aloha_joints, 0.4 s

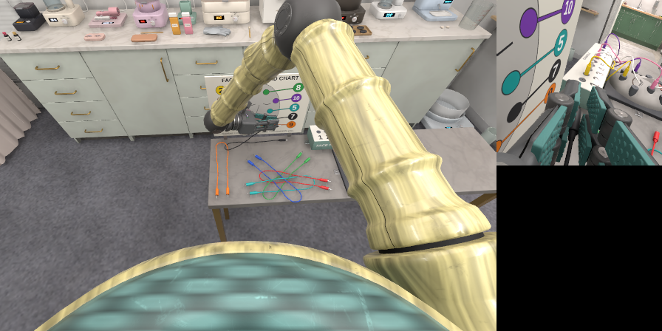R joints 106 -11 25 81 -91 -93 -26, 817 -95 162, 29 -91 -30, -95 -30 0, 11. Torso joints 788. Base. Camera 125 0 807, 60 0 -80, 0 -100 0
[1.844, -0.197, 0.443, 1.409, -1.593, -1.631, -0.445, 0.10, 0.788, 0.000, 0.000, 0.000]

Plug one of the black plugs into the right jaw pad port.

[1.994, -0.222, 0.510, 1.505, -1.586, -1.659, -0.444, 0.05, 0.788, 0.000, 0.000, 0.000]
